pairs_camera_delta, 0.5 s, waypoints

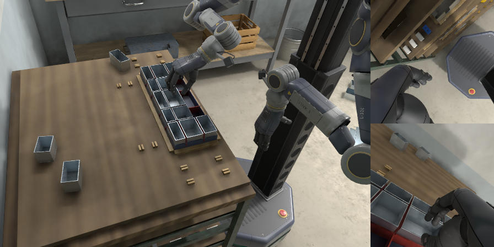R -22 -110 975, -28 76 59, -91 -1 -42, 20, tips 15 28 124, 23 63 126, 6 63 126, -10 42 59, -22 40 54. L 306 30 993, 58 47 67, 75 -63 -20, 96, tips 15 12 123, 21 -106 124, 4 -106 125, -13 -107 122, -28 -104 102. Base. Camera 1576, 6 -71 -70

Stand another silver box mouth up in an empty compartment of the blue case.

R: position x=-90 y=+19 z=-66 rotation rx=-2.1 ry=+3.0 rz=+0.7 grip=-2 thumb thumb_x=+0 thumb_y=+3 thumb_z=+0 index index_x=+0 index_y=+1 index_z=+0 middle middle_x=+1 middle_y=+0 middle_z=+0 ring ring_x=+0 ring_y=-1 ring_z=+4 little little_x=+0 little_y=-1 little_z=+4 | L: position x=+0 y=+0 z=+0
